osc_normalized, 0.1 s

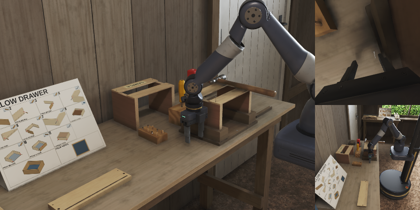R 463 238 31, 0 -1 -100, -10 -99 1, 64. Base. Camera -401 1343 714, 65 -67 -36, -73 -68 -3

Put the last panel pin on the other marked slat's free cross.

[-0.002, 0.007, -0.023, 0.000, 0.000, 0.000, -0.17, 0.000, 0.000, 0.000]
